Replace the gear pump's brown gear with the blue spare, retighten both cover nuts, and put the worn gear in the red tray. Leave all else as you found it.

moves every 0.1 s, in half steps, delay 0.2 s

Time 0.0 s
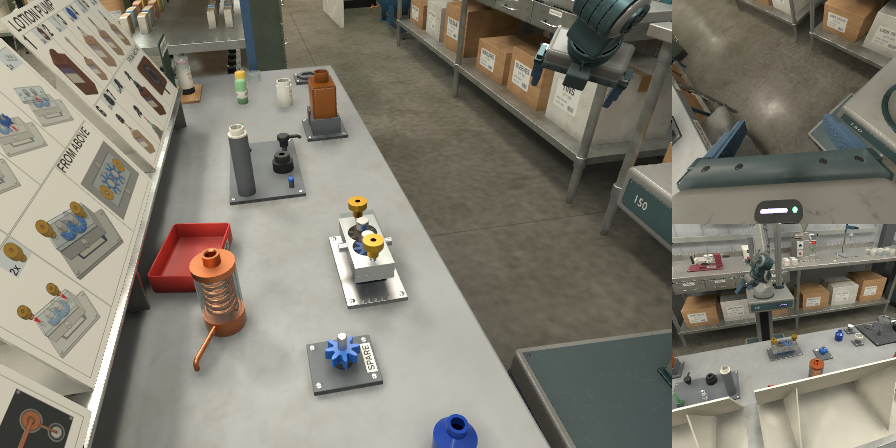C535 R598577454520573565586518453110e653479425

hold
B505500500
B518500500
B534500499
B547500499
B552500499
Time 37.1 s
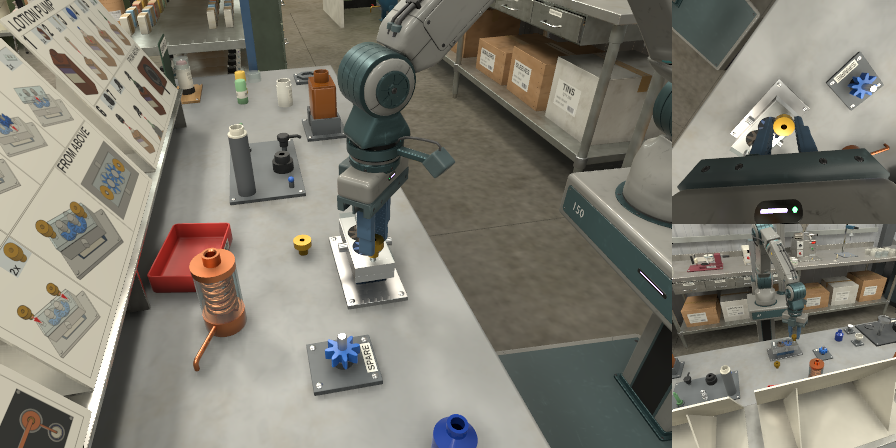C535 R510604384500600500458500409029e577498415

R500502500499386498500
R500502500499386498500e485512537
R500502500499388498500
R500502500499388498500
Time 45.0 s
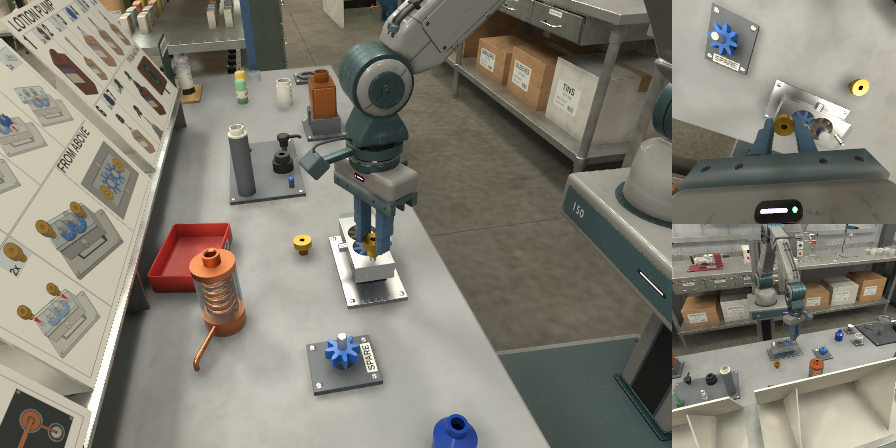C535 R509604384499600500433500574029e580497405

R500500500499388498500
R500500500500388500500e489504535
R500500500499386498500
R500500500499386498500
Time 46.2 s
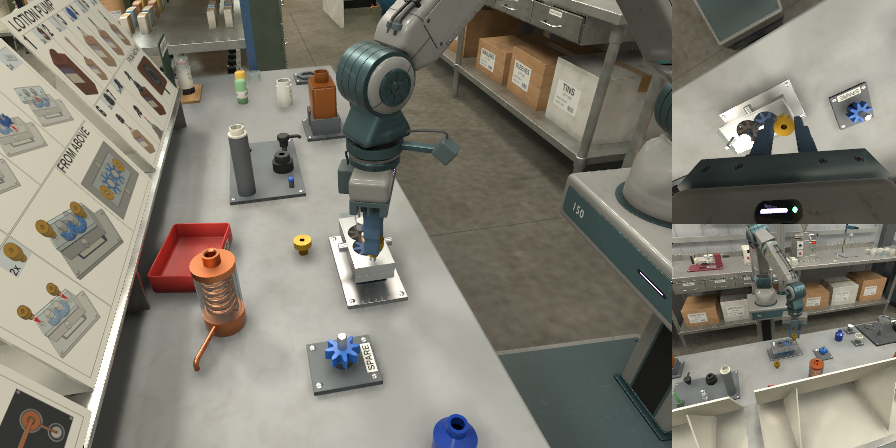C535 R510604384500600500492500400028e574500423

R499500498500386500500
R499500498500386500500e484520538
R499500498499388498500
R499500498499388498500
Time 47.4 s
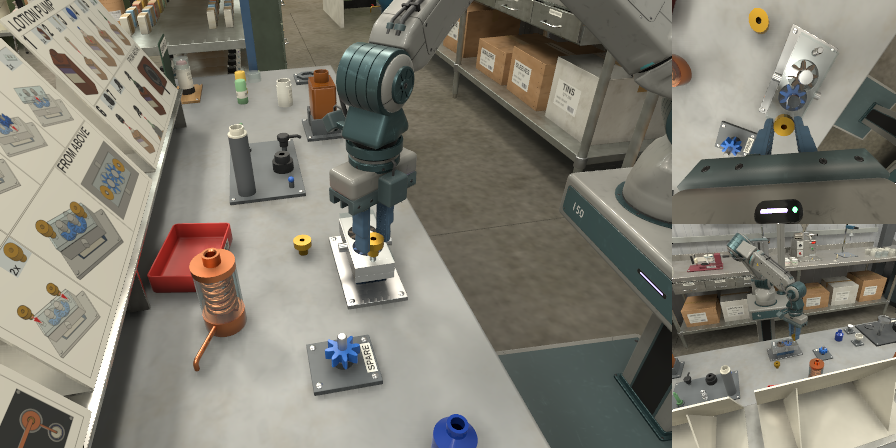C535 R509604384500600501570500572028e565513444

R502502499499386498500e483538529
R502502499499386498500
R502502499499388498500
R502502499499392498500e484540524
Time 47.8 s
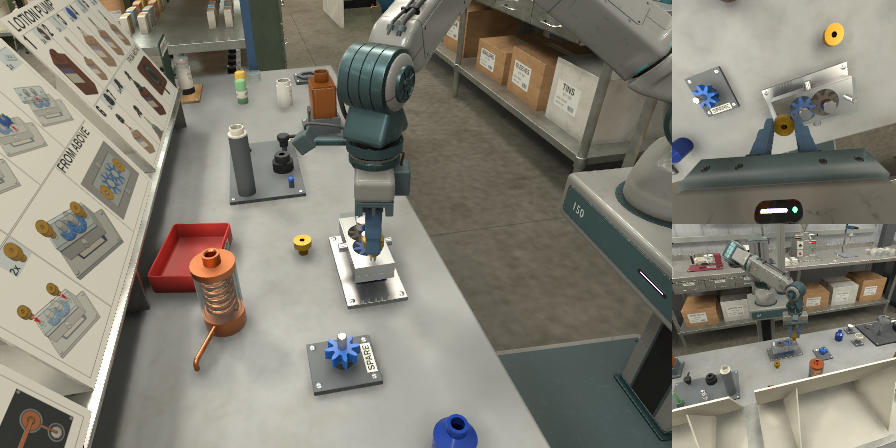C535 R509604384499600500494500600028e562520450

R502502499499400498500e479554527
R502502499500434500500e483546522
hold
R500502500499496498500
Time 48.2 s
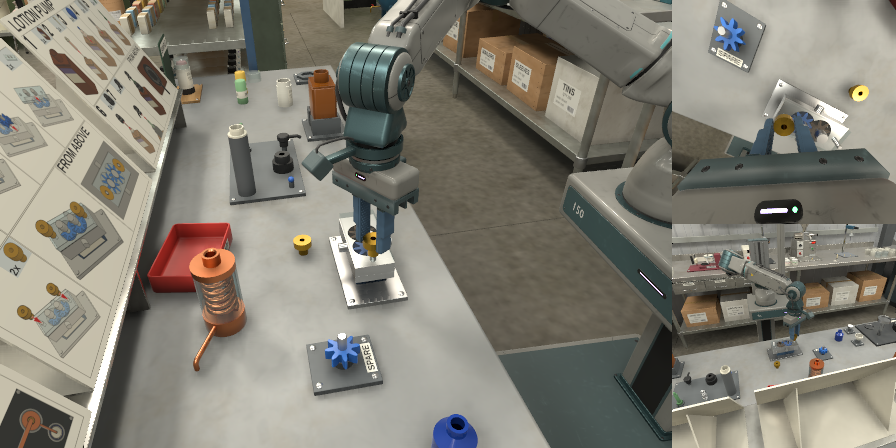C535 R509604384499600500426499567028e559528456

hold
hold
R500502500500500500510
hold
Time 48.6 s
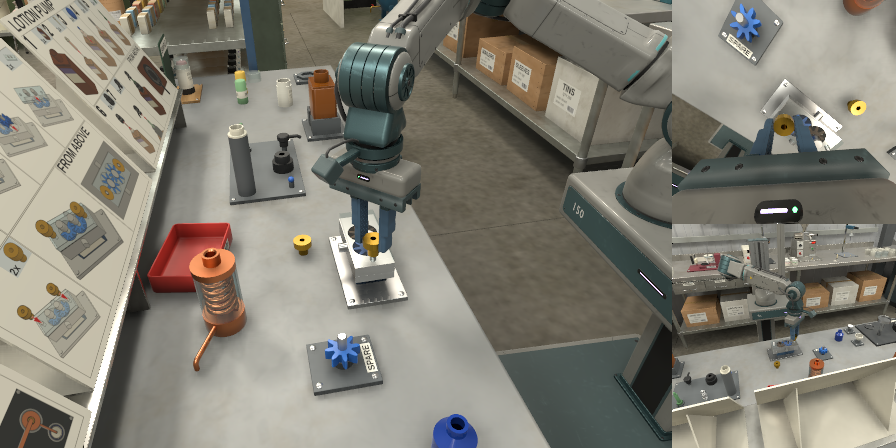C535 R509604385500600500419500558028e558531457

hold
hold
R502498499500504500500
R500498500500540500500
R500500500500582500500e509476488
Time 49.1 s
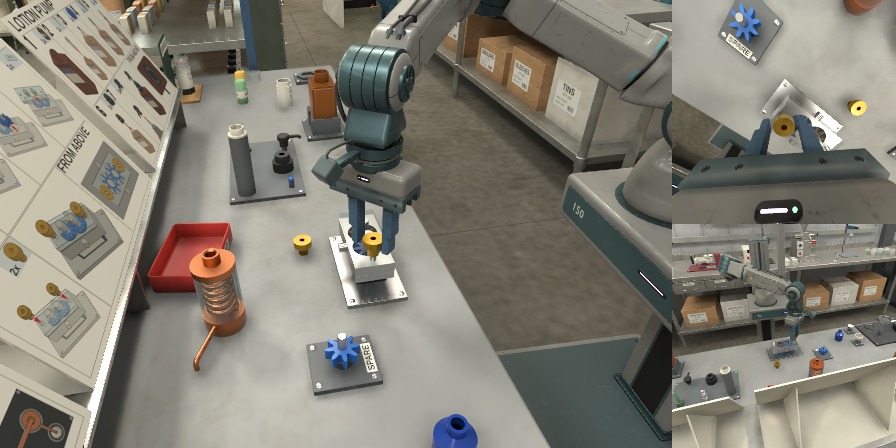C535 R509604385499600500419500559038e558531457

R500500500500606500500
R500500500500612500500
R500498500500614500500e512464478
R500498500500612500500
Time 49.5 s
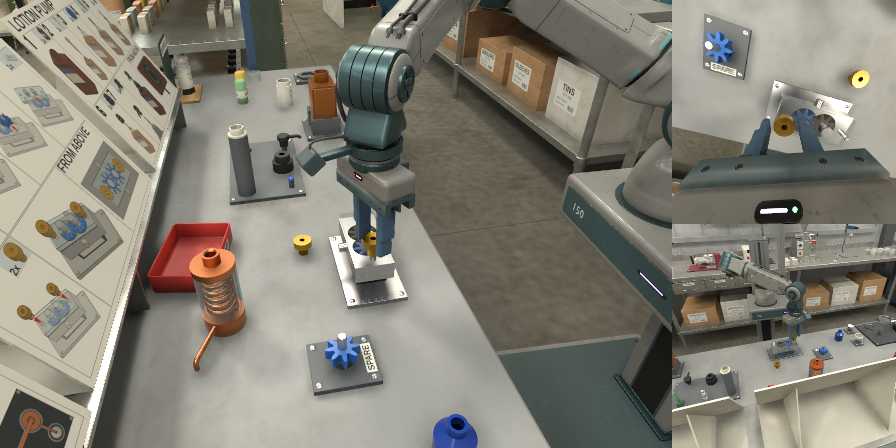C535 R509604384500600500455500590038e559527455

R500500500500612500500
R500500500501612502500e514468473
R502500499501612502500
R501500502500612500500
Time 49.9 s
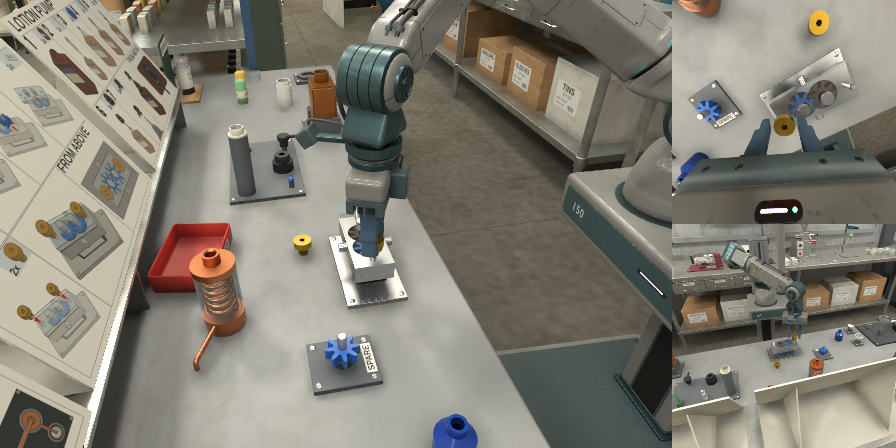C535 R509604384500600500544500590038e563518448

R500498500500612500500
R500498500500612500500e513474468
R500498500500612500500
R501500502500612500500
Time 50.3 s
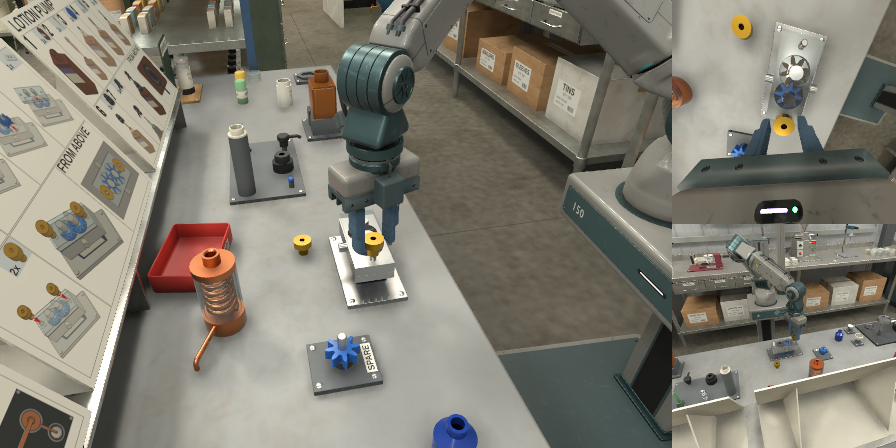C535 R509604384500600500595500530038e566511442

R500500500500612500500
R500500500500612500500e512480467
R500498500502612499500
R500498500500610500500
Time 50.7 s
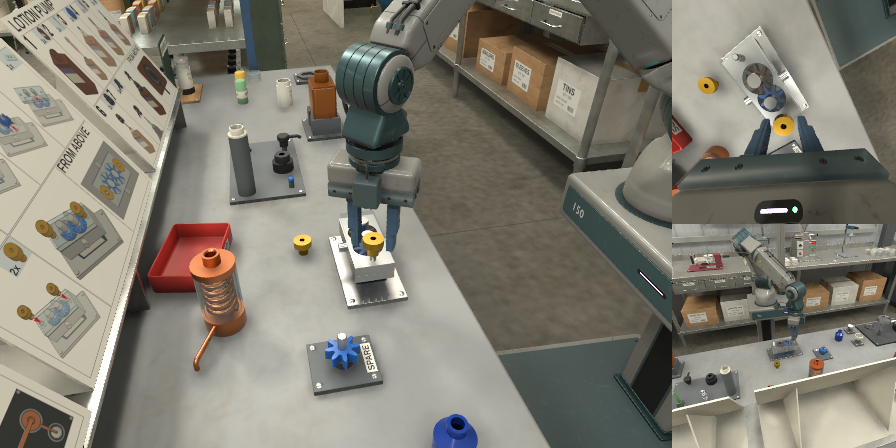C535 R509604384500600500592500460038e569507436

R500500500501610502500
R500500500501612502500e512486469
R500500500500612500500
R500500500500612500500
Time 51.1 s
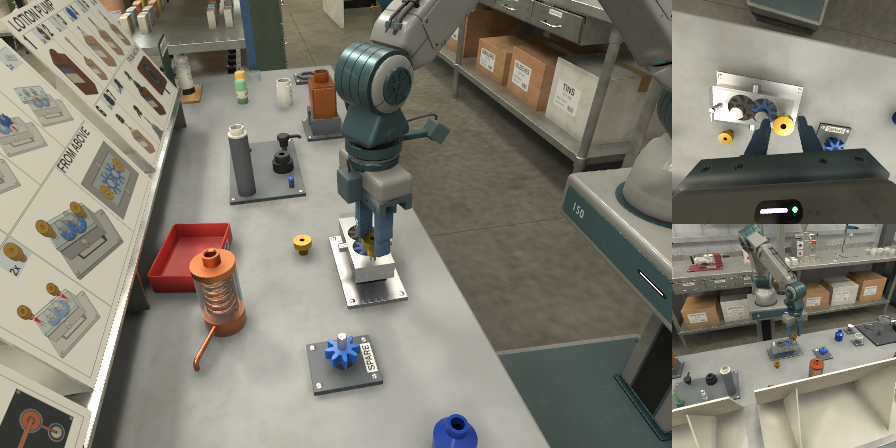C535 R509604384500600500535500406038e572503429

R500498500500612500500
R502498499500612500500
R500500500501612502500e511492472
R500500500501612502500
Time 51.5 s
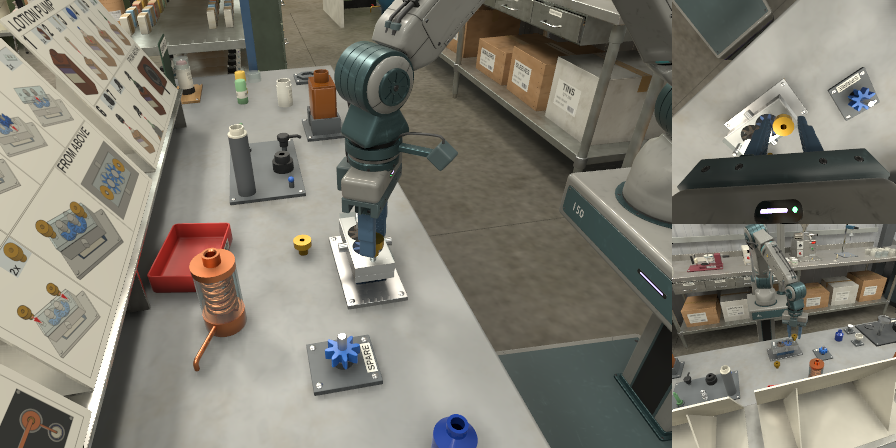C535 R509604384500600500447500415038e575500420

R500500500500612500500
R500500500500610500500
R500500500501610502500
R500498500501612502500
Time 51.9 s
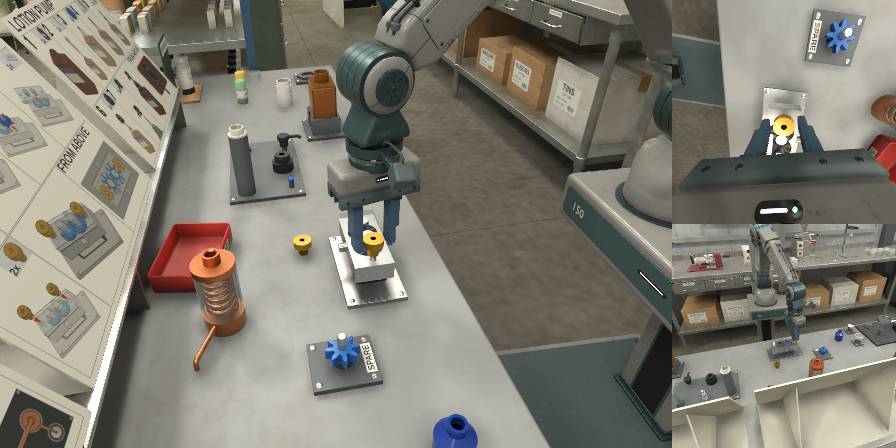C535 R509604384500600499404500471038e577499416

R500498500501612502500e508496474
R500500500501606502500
R498500501500572500500
R500500500
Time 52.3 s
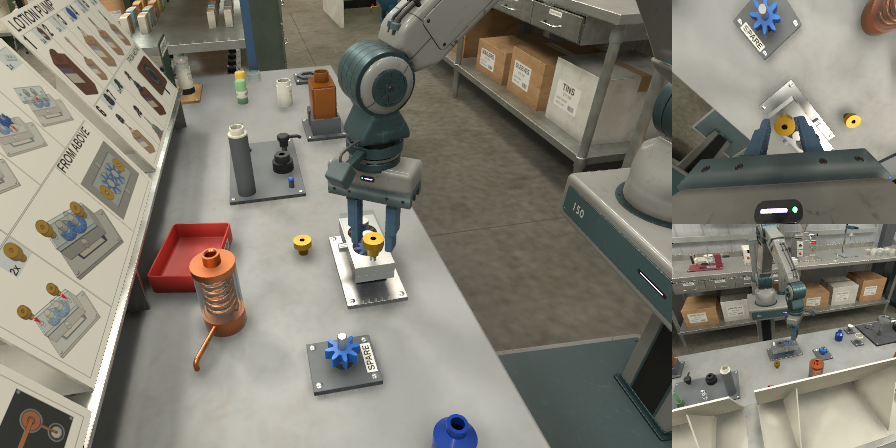C535 R509604384500600500418500557038e579497408

hold
hold
R500500500500500500462
R500500500
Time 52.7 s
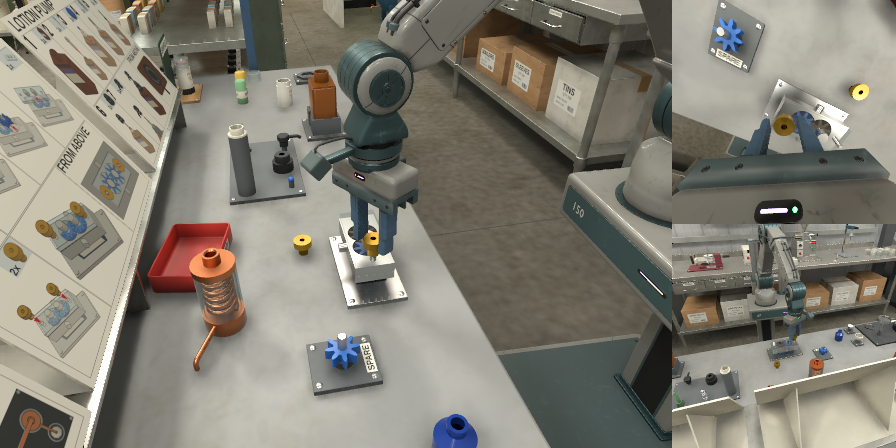C535 R509604384500600500433500574038e579497407

hold
hold
R500500500500494500500
R500500500500460500500
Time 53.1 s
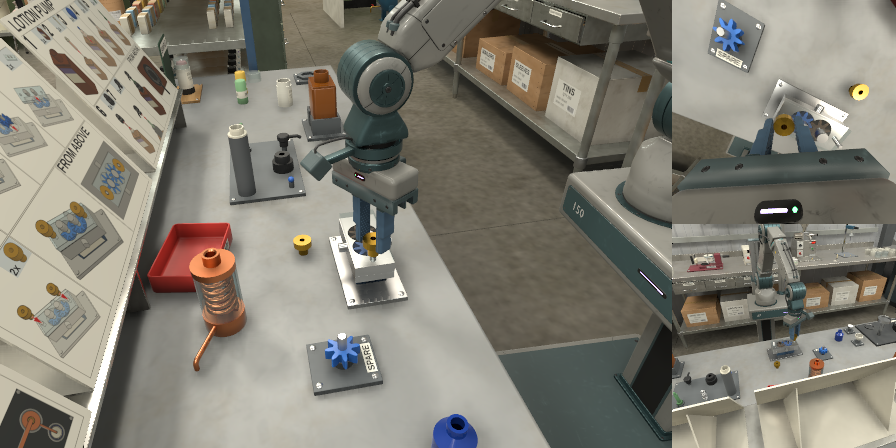C535 R509604384500600500433500574029e579497407

R500500500500418500500
R500500500500394500500
R500500500500388500500
R500500500499388498500e489506535
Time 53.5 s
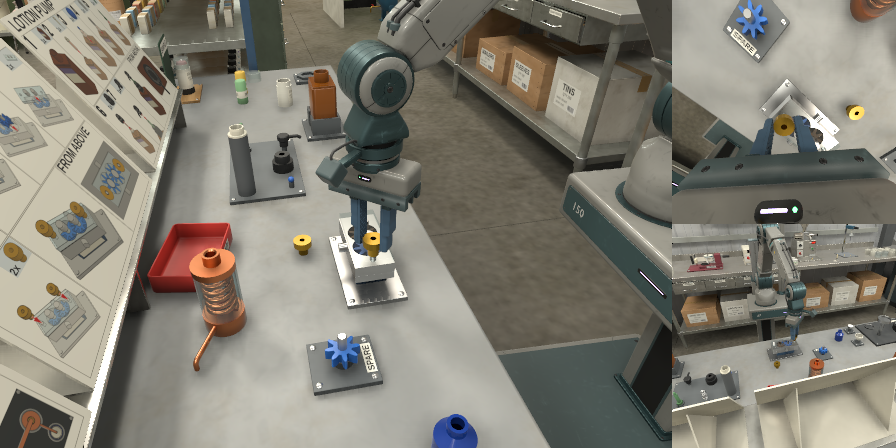C535 R509604384500600500410500543029e579498409

R500500500499388498500
R500500500499390498500
R500500500499390498500
R500500500499388498500e486510535
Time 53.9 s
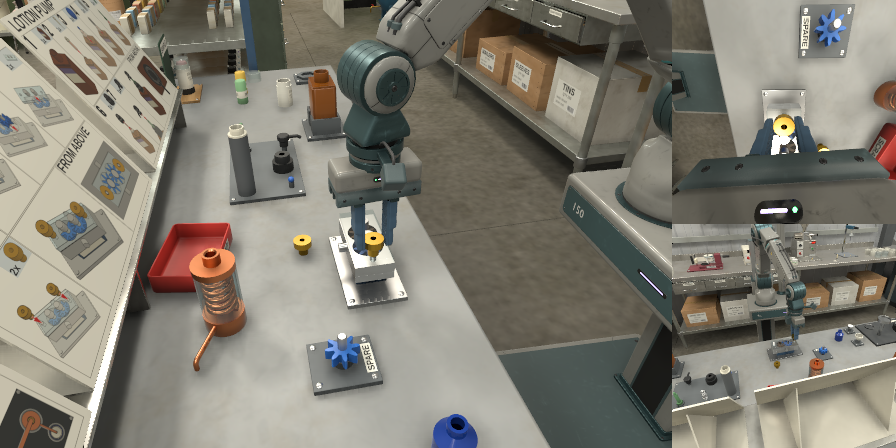C535 R509604384500600500407499464029e577498416

R500500500499388498500
R500500500501388497500
R500500500502390499500
R499500498500390500500e484516536
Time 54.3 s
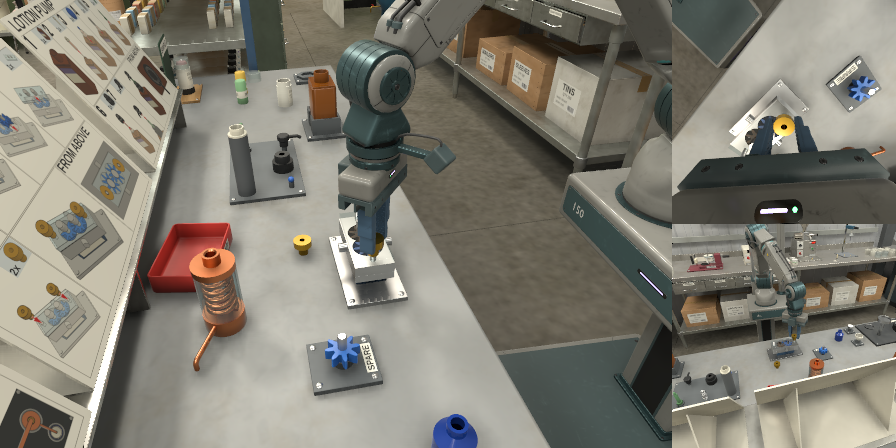C535 R510604384500600499461499408029e575500422

R499500498500388500500
R499500498499388498500
R499500498499388498500
R499500498500388500500
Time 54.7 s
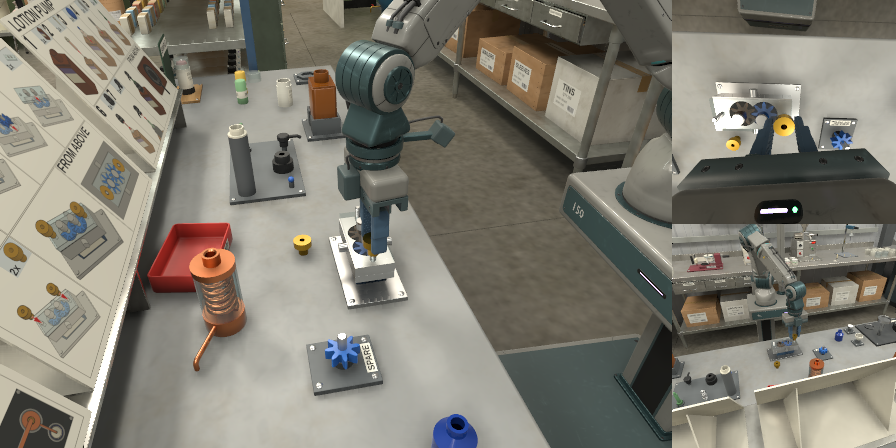C535 R510603384500600500540500408029e572503429

R499500498500388500500e483524537
R499500498499390498500
R499500498499390498500
R499500498499388498500
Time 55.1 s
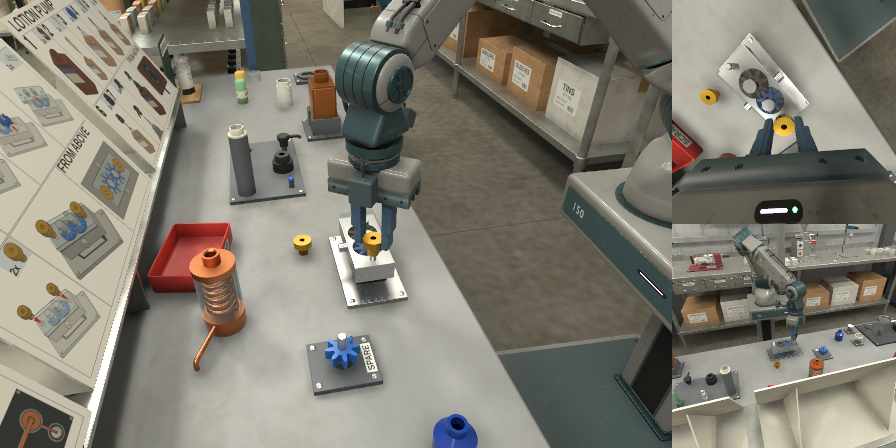C535 R509603384500600501597500475029e568508438

R501500497499388498500e483532537
R501500497499388498500
R501500497499388498500
R501500497499388498500
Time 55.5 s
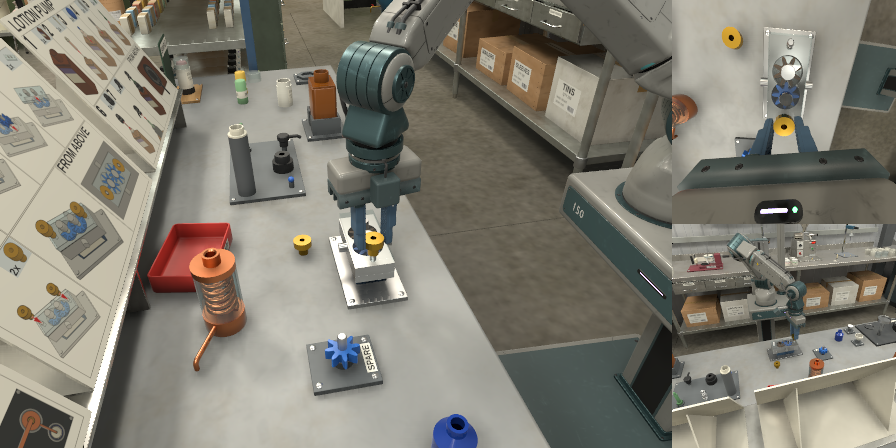C535 R509603385499600501585500552029e565514445

R501500497499388498500e481538530
R501500497499388498500
R501500497499390498500
R501500497499390498500e483538522
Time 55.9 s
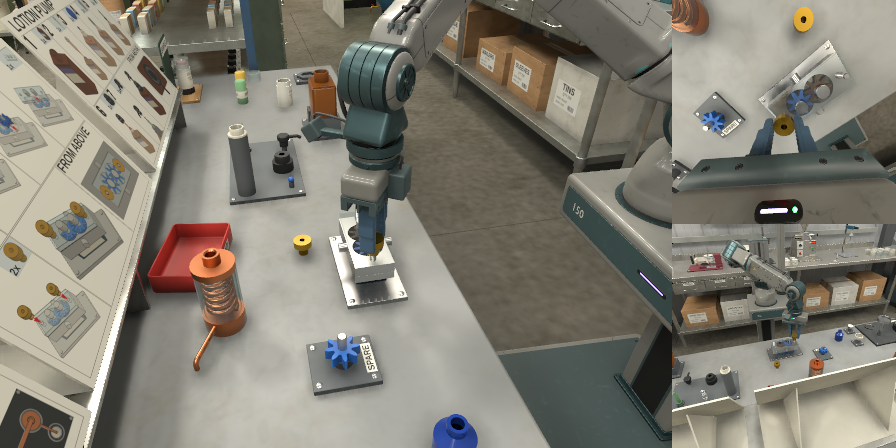C535 R509603385499600500521500598029e562521451

R502500499499388498500
R502500499499388498500
R502500499500394500500e486536518
R500498500500428500500
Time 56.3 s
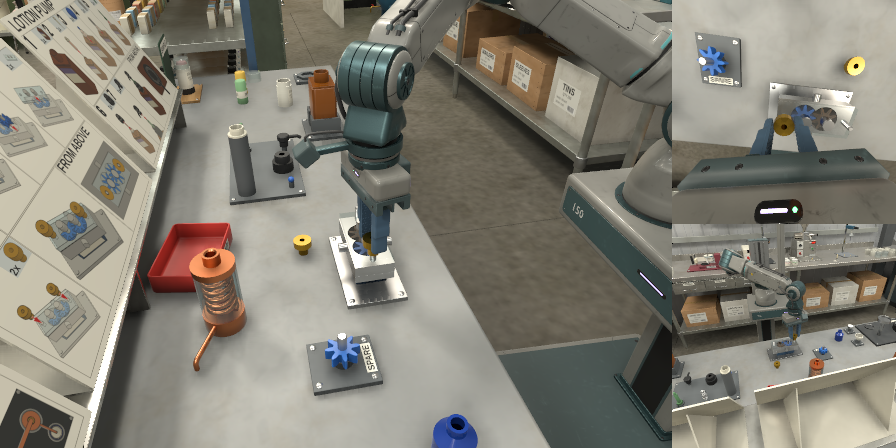C535 R509603384500600500444500583029e559528456

R500496500
hold
hold
hold
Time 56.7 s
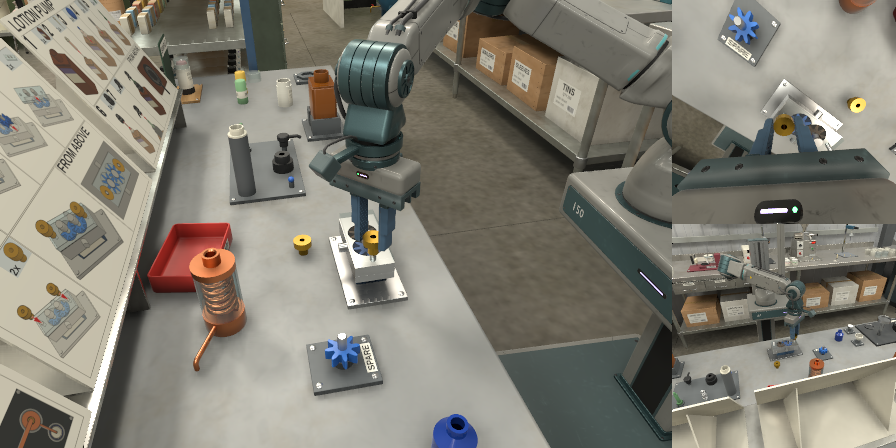C535 R509603384500600500421500561029e558531457

R497478499
R491458501500506500500
R471462506500518500500
R451480509500528500500
R440494509500534500500
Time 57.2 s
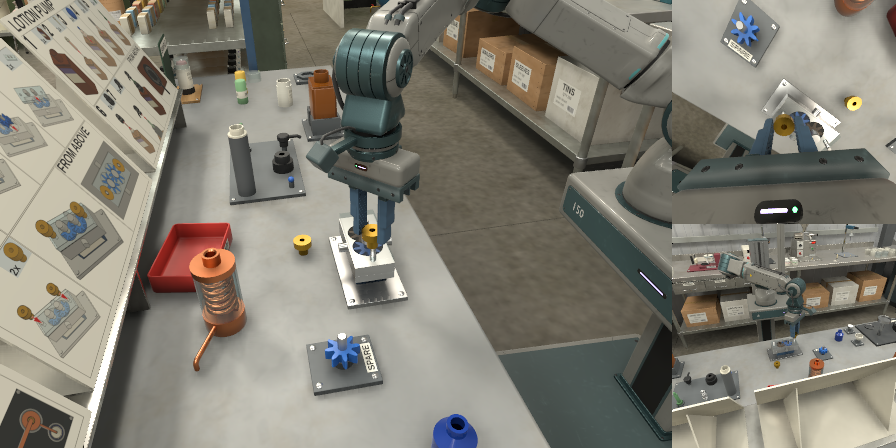C535 R508598384500600500422500562029e559529457

R440498509503536501500e481516474
R441504511503536501500
R441514511501534502500
R447538509501530502500
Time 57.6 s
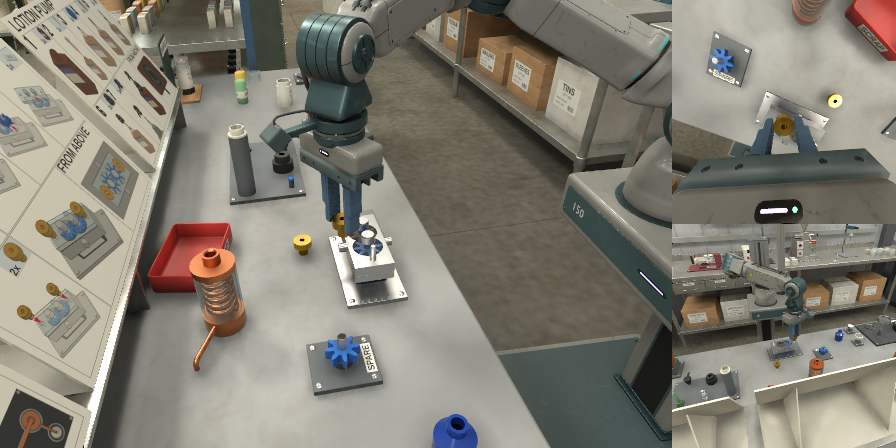C535 R496596387500600500441500581029e555531450

R459564506501526502500
R476584503
R492588503498504501500
R500570500e489536509
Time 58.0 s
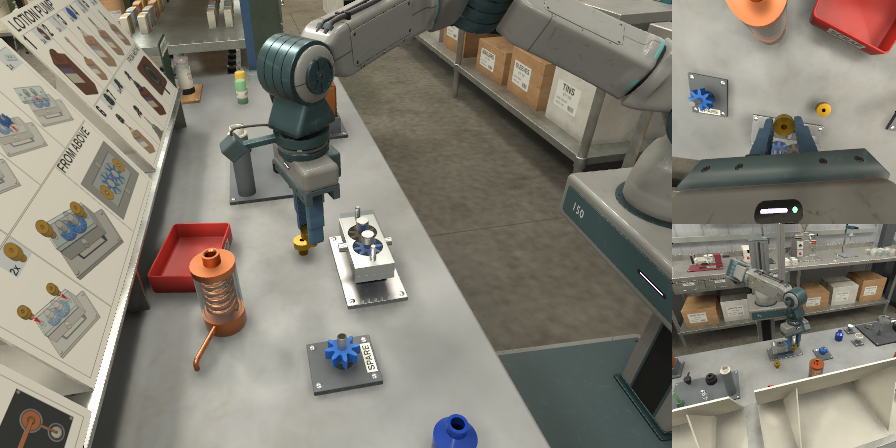C535 R486603388500600501457500590029e551536447

R502548499e493526507
R502532499e495518503
R502522499
R500512500
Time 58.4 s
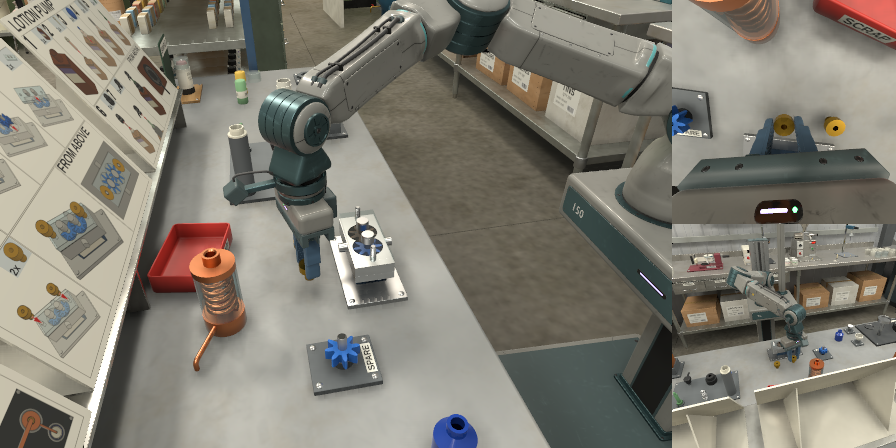C535 R485618388500600500459500591029e549543448

R500504500
hold
hold
R500500500
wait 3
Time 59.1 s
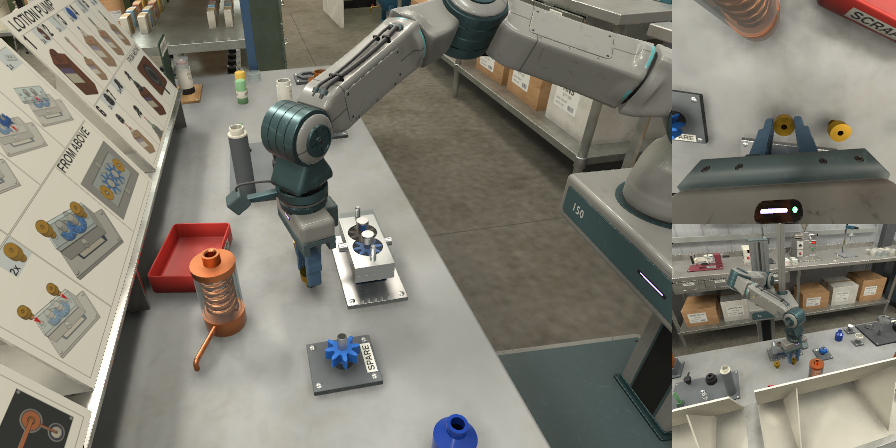C535 R485621388500600500459500591029e548545448

R500500500500500500539
hold
hold
hold
R500492500
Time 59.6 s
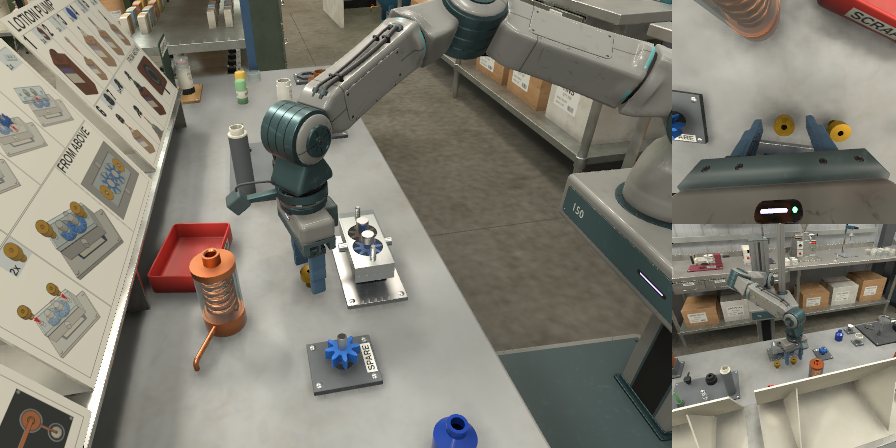C535 R485621388500600500459500591068e548545448

R500472500499500503500
R498446501497500507500
R500420500494502513500
R507414503491504520500e535444534
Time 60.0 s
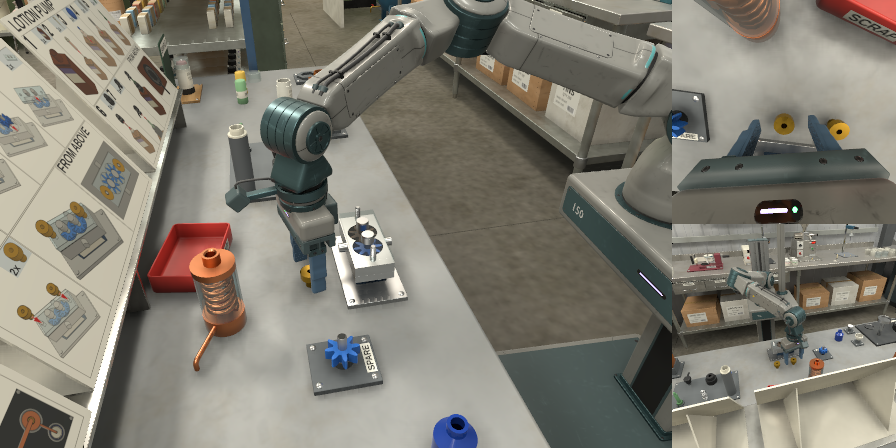C535 R485619388499600500459500591068e549543448

R516428507490506525500
R525452510487508529500
R531472512487510532500
R536484513487512532500
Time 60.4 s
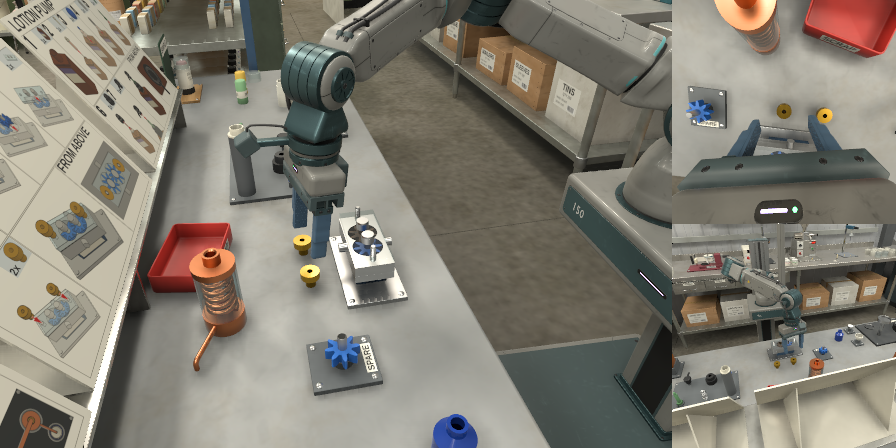C535 R487603389486599495461499592068e556532455

R536492513487512532500
R536494513488512531500e559452531
R537496515489510532500e558452521
R537496515489510532500e556452510
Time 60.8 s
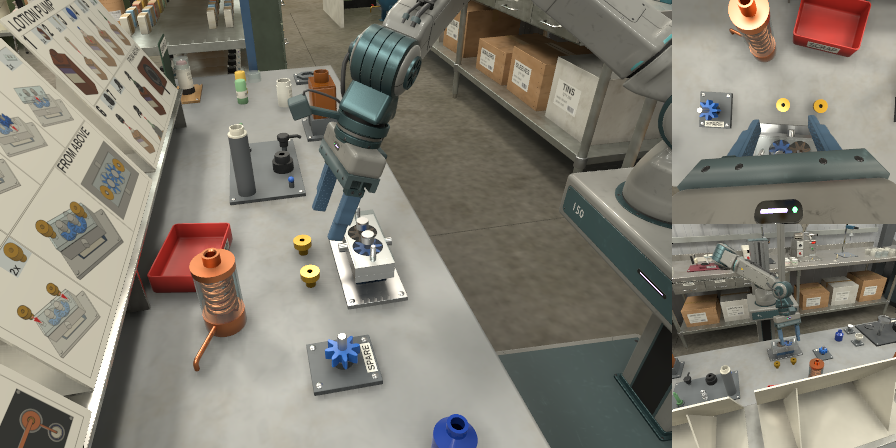C535 R494599392462592488469500595068e569520464

R538498516491512531500e548460505
R535502514494510528500e532480511
R525510510494508520500e512502516
R513512506496504512500e500512514
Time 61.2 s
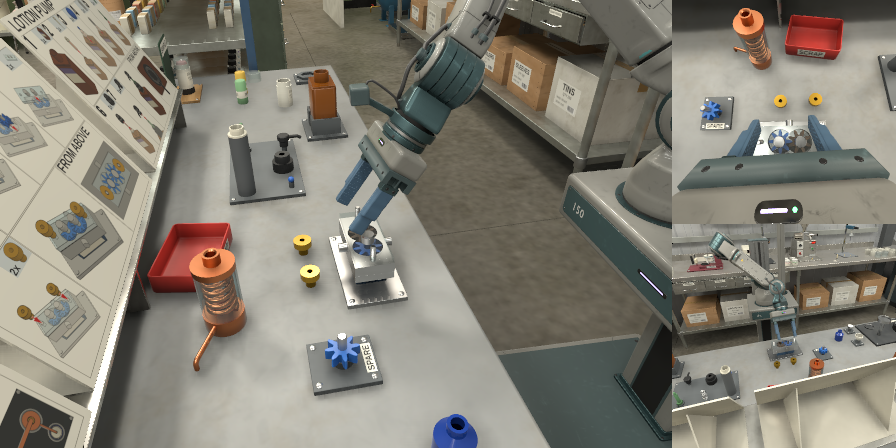C535 R501598395441579487477500597068e580511467

R504508502499502506500e497508507
hold
hold
R500500500
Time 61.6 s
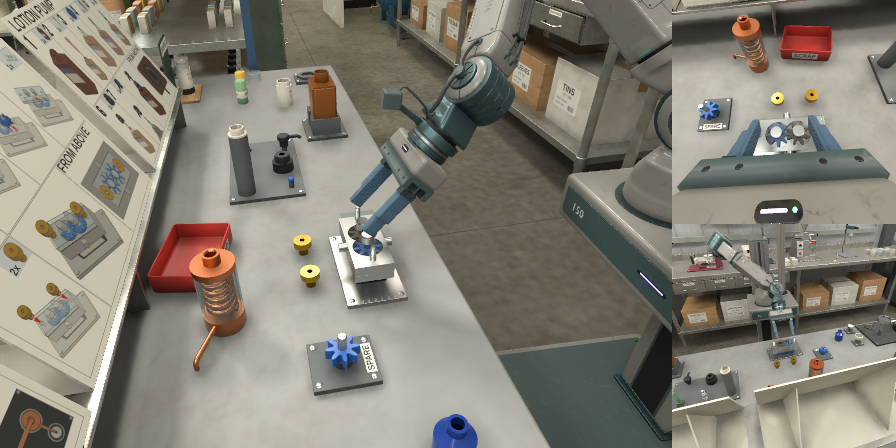C535 R505600396432572487481500598068e582512469

R501504502500500500497
R499518503
R499530506500502500500
R499532506
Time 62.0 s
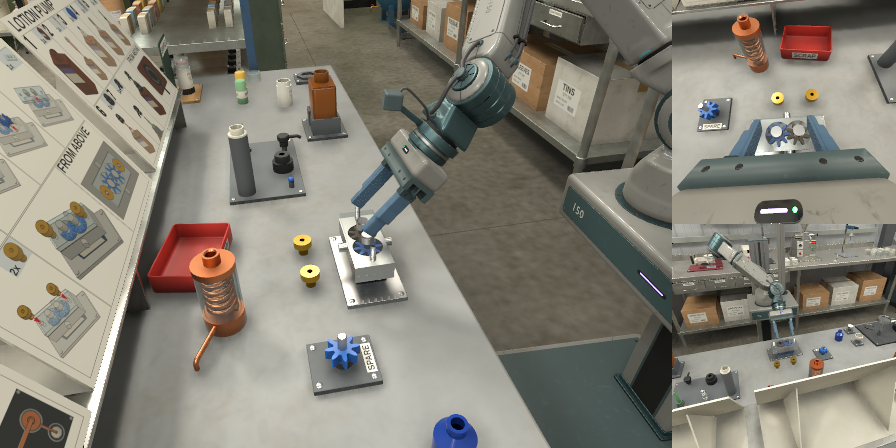C535 R505601396432572487481500598065e582512470

R500526504
hold
R500504500
hold
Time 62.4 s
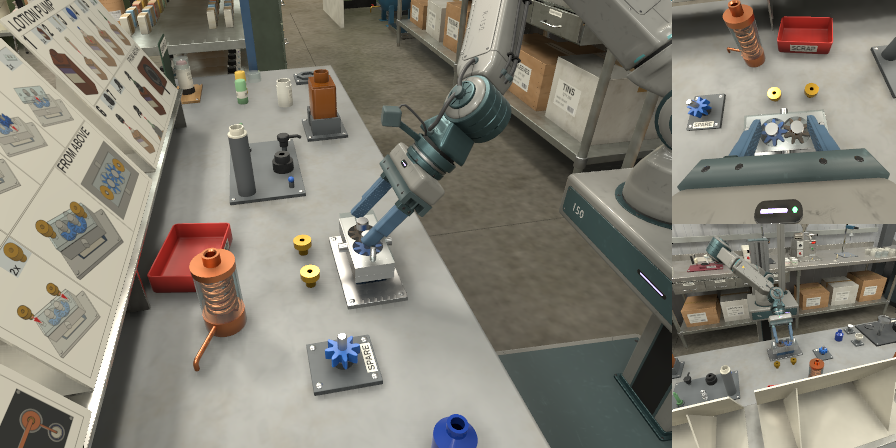C535 R505607397432572487482500598065e578517471

hold
R500500500500500500460
R500500500500500500460
R500500500500500500490
R500500500500500500490
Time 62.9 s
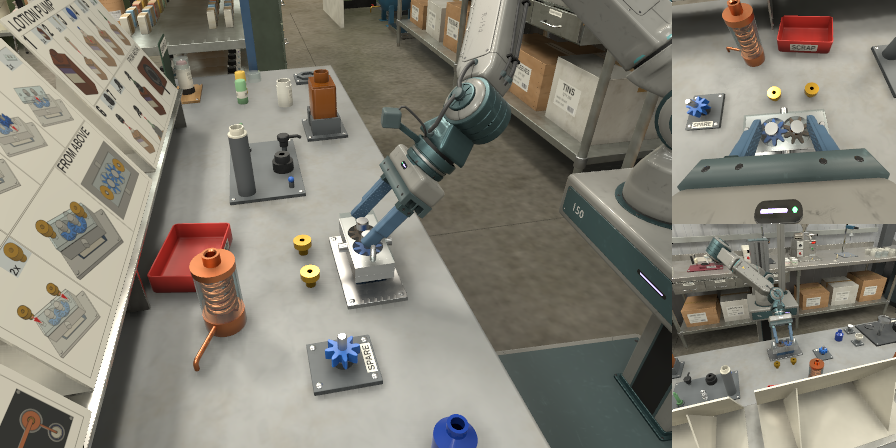C535 R505607397432572487482500598055e578517471

R500490500500500500490
R500466500
R497448514e541462498
R492450547
R483468586
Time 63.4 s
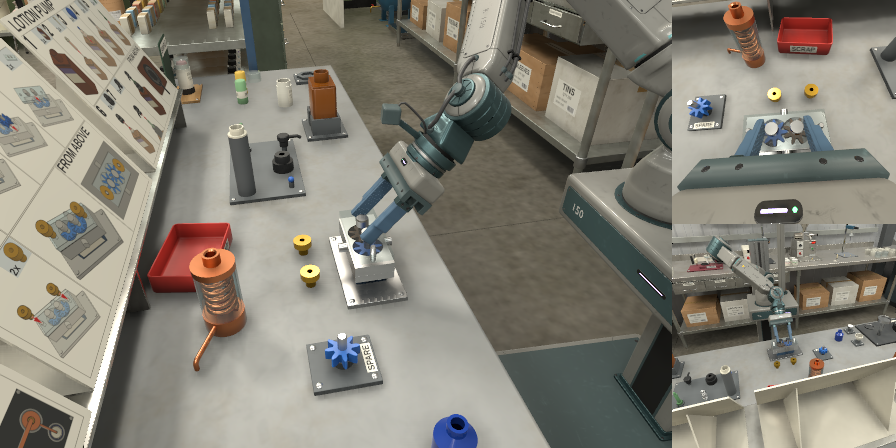C535 R505602397432572487482500598055e582512470

R480484604
R480496609e555498543
R480498611
R480508609498502501500
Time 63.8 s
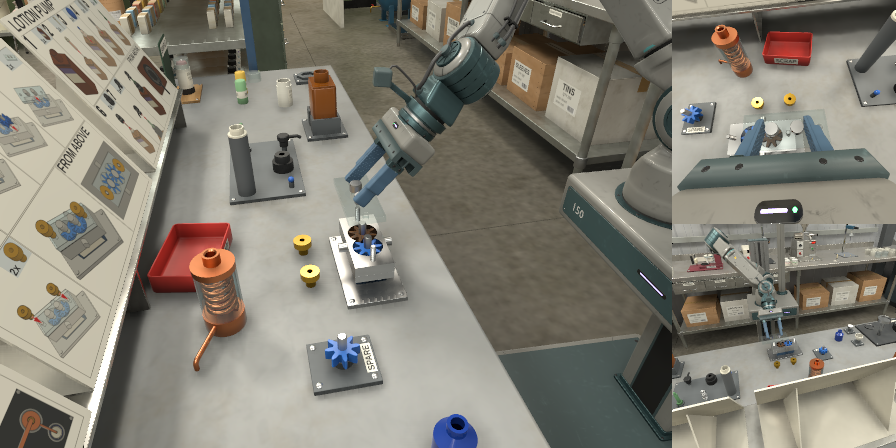C535 R502597412432572487481500598055e592508474

R482526596
R485552575
R493582542e479586565
R499594510e467606568
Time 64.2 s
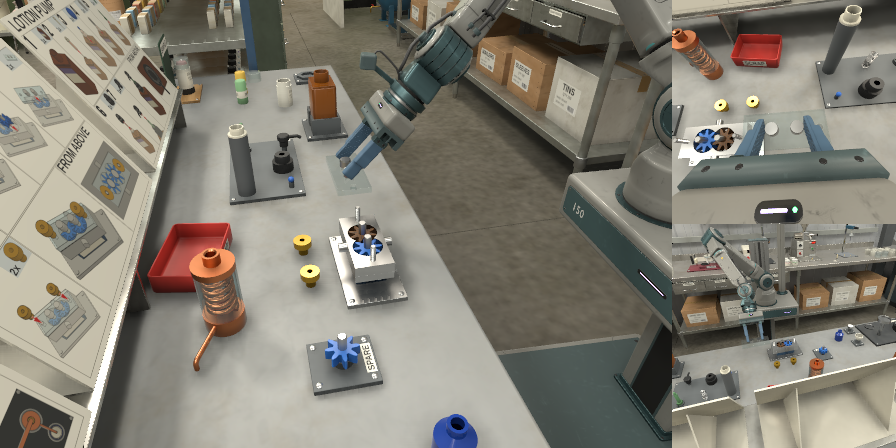C535 R498599434432572487482501598055e600510482

R501580497
R502556496
R503538498
R502524499
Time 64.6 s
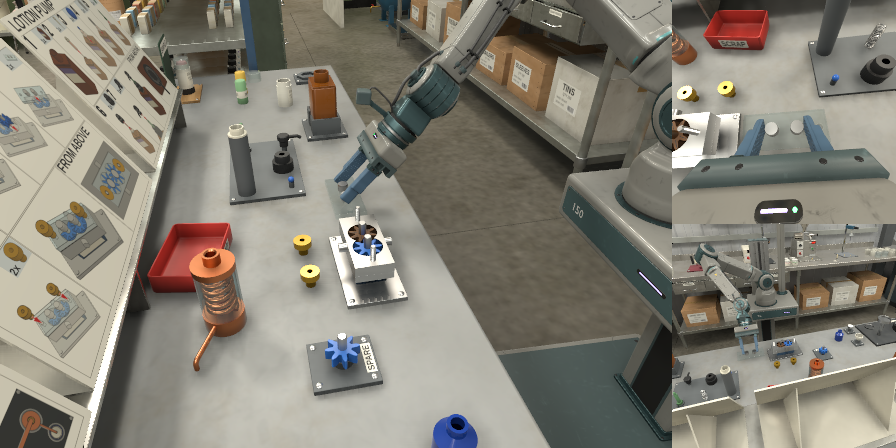C535 R497616439432572487482500598055e595527494

R500510500
hold
hold
R500500500500500500500
